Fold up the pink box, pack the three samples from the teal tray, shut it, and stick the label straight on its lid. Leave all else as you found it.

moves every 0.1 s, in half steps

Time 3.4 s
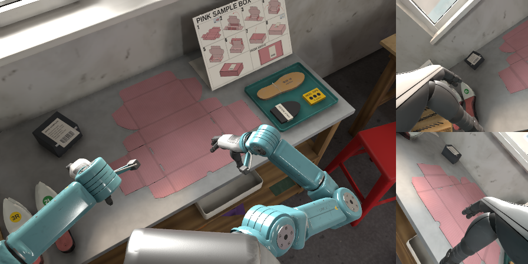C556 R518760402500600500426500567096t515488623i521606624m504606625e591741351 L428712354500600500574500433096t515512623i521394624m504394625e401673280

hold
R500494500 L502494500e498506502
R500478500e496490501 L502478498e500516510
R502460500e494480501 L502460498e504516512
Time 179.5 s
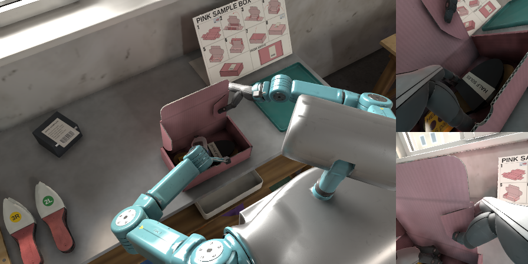C556 R513751447434566463450499587004t516536624i521555625m505556624e626722420 L500784418516598507519504402096t516508623i521396625m504394625e453729332

Rt499504499i500497499m500497499 Lm500507502
Rt500503499i500498499m500498499 Lm500508502
Rt500502499i500499499m500499499
Rt500501500i500499500m500499500
R502502498t500499500i499500500m500501500
R504502497t500499500i500501500m500501500 Lt498497500
R504502497t500498500i500502500m500502500 Lm499508501
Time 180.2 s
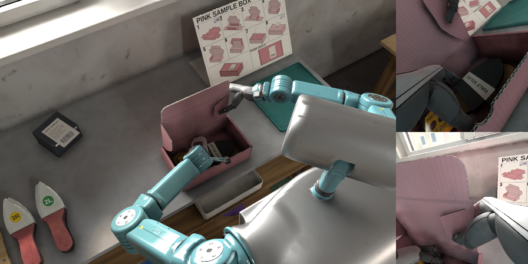C556 R513751446434566463450499587008t515534624i521557625m505558624e626722420 L500784418516598507519504402096t516508623i521396625m504395625e453729332

R504502497t500498500i500502500m500502500 Lm499509501
R504502497t500495500i500506500m500506500
R504502497t500487500i500514500m500511500
R504500497t500483500i500518500m500514500
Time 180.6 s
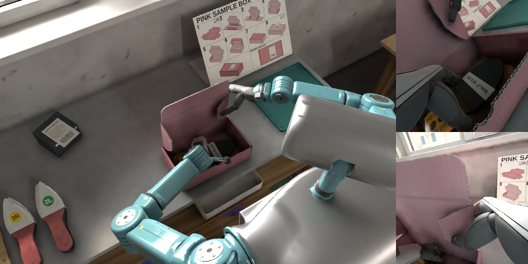C556 R514751446434566463450499587021t515528624i521564625m505564625e627722420 L500784418516598507519504402096t515508623i521396625m504395625e453729332

R504500497t501484500i500513500m500512500
R506500499t501489499i500504500m500506500 Lt499498501m500509502
R526500508t501494499
R548500519i500498500
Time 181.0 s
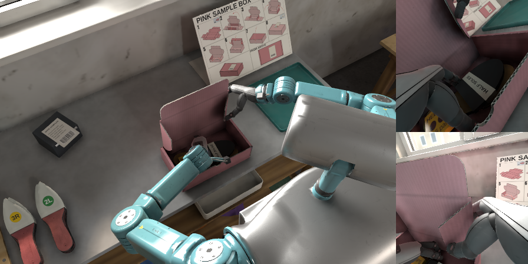C556 R516751446434566463450499587048t515512623i521575625m505575625e630721419 L500784418516598507519504402096t515508623i521396625m504395625e453729332

R559502529t500503500 Lt499498500
R558502533t500507501e542468499 Lm500509501
R555502538
R549492539501500496500t500505501
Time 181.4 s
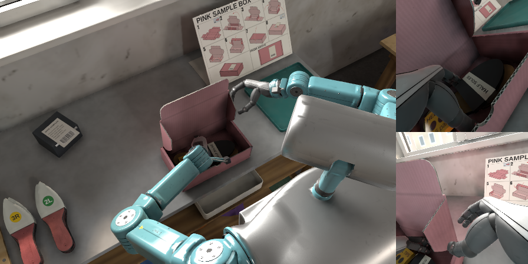C556 R529751452434566464450499587043t516517624i521575625m505575625e639715419 L500784418516598507519504402096t515508623i521396625m504395625e453729332

R528452524511498478500
R508410509522498460500
R494388499529500451500 Lt500498501m500510502
R487386496528502449500
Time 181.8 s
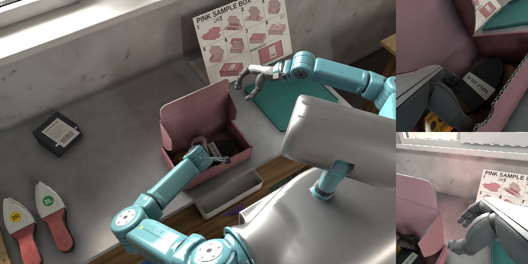C556 R533736455452584473450499586041t516519624i521575625m505575625e637706423 L500784418516598507519504402096t515508623i521396625m504395625e453729332

R478388491528502449500e416430546
R471396486527500451500
R480434489517500469500
R491476495506500487500 Lm499509501
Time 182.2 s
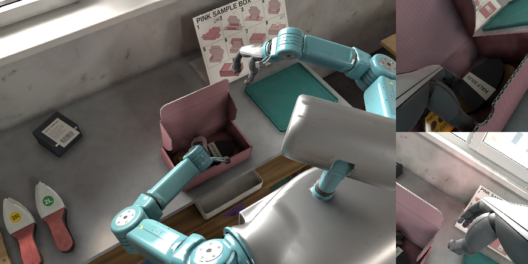C556 R530717454481598489450500587041t516519624i521575625m505575625e621693431 L500784418516598507519504402096t516507624i521396625m505396626e453729332

hold
hold
Lt500498500
hold
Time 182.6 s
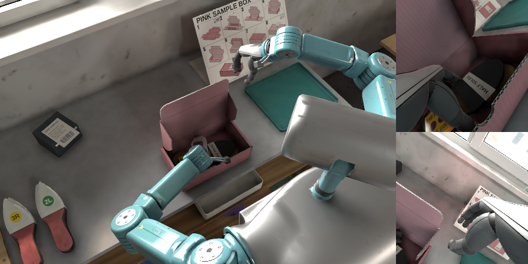C556 R530716454482598489450500587041t516519624i521575625m505575625e620693431 L500784418516598507519504402096t515507623i521396625m504396625e453729332

hold
hold
hold
hold
hold
hold
hold
Lm500508501
hold
hold
hold
hold
hold
Lm499507501
hold
Lm499507502
Lm499506502
hold
Lt501498500
hold
Lm500506501
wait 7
Lm499505501
Lt500499501
hold
hold
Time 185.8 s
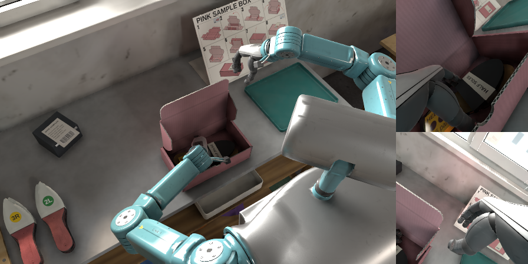C556 R530716454482598489450500587041t516519624i521575625m505575625e620693431 L500784418516598507519504402096t516507623i521396625m504396625e453729332

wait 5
Lm500504501
hold
hold
hold
hold
Lt500499500
hold
hold
hold
R478504489507500503500t499502500i500498500m499498501 L499516496m499504501
R456506477513500506500t499508500i500492500m499493501 L499518496
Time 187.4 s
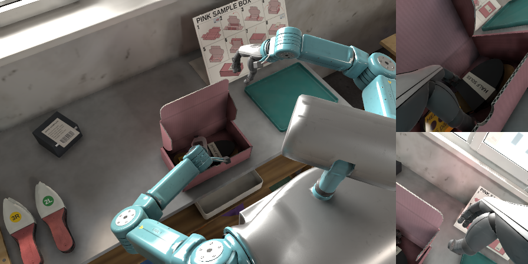C556 R528717453481598491450498587040t516519624i521574625m505575625e619693431 L500784418516599507519504402096t516506624i521396625m504396625e453729332

R445506470513500508500t500511500i500489500m500489500 L499520496m499503502
R445506472513500508500t501507499i500496499m500498499 L499522494
R445508472515500508500t500501500i500499500m500498500
R443508473516500510500t500503500i500498500m500497500
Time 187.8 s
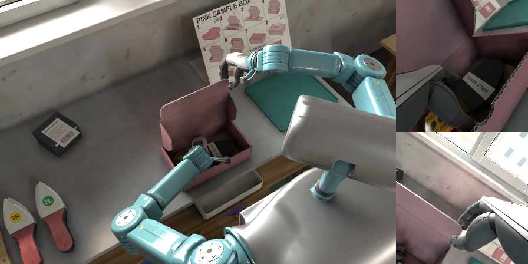C556 R516718447476597502451486586025t516528624i521567625m504569625e611696432 L500784418516598507519504402096t516506624i521396625m504396626e453729332

R443506473514500510500t500510498i500493499m500495499e458508501
R449506474511500508500t500501500i500499500m500498500
R467504485509500505500t500503500i500498500m500499500
Rt501510497i500494498m500496499 Lm499502501
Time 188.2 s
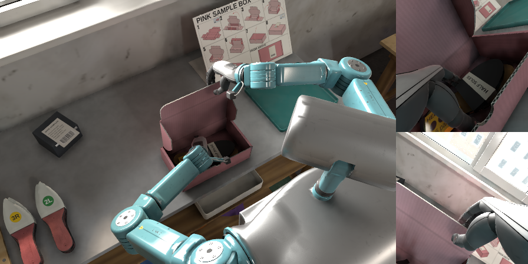C556 R506718442470595510452476584018t515532624i521564625m504565625e602697432 L500784418516598507519504402096t516506624i521396625m504396626e453729332

R498502502t500501500i500499500m500499500
Rt501508498i500495499m500496499
Rt499492502i500504502m500501501
hold
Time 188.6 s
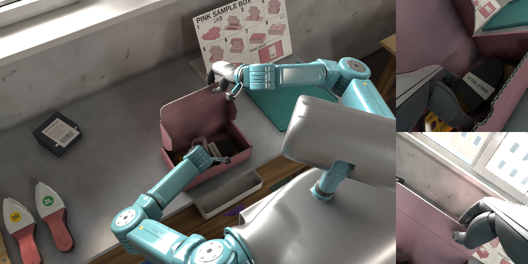C556 R506719442470595511452476584008t516538623i521560624m504561624e602698432 L500784418516598507519504402096t516506624i521396625m504396626e453729332

hold
Rt500503501i500495500m500496500
Rt500505500 Lm500502500
Ri500494500m500495500
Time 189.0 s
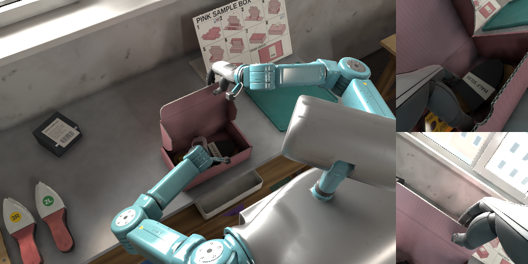C556 R506719442470595510452476584011t515534625i521559626m504560625e602698432 L500784418516598507519504402096t516506624i521396625m504396625e453729332

Rt500505500i500494500m500495500 Lm500501500
Rt500504500i500495500m500495500
Rt500504500i500494500m500495500
Rt500505500m500495500
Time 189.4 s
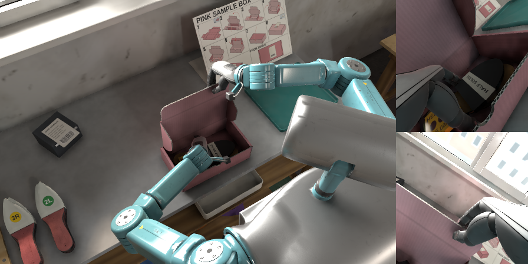C556 R506719442470595510452476584001t515538625i521554626m504554625e602698432 L500784418516599506519503402096t516506624i521396625m504396625e453729333

Rt500506498i499495498m500499499 Lm499501502
Rt502517493i499488494m500496497
Rt503528486i498481490m501493495
Rt504529485i498480489m501491495
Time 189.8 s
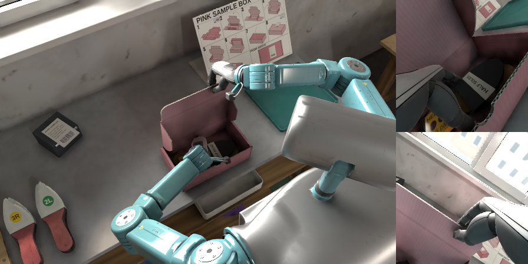C556 R506719442470595510452476584000t516541624i522553625m504553624e602698432 L500784418516598507519504402095t516506624i521396625m504396625e453729332

Ri498479490
hold
hold
Rm500491495
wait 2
R505502495513500508500
R510504486527500516500
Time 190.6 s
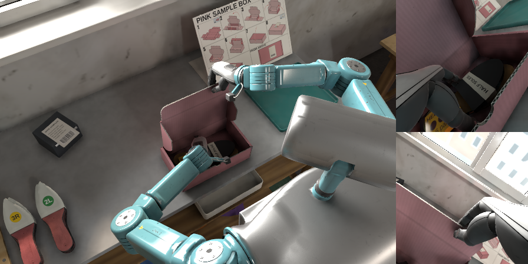C556 R506719442468594514452472583000t515541623i520553626m504553624e603698432 L500784418516598507519504402095t516506624i521396625m504396625e453729332

R513506482531500519500
R511506482533500517500
R511506482533500517500
R511508482533500519500e519528493
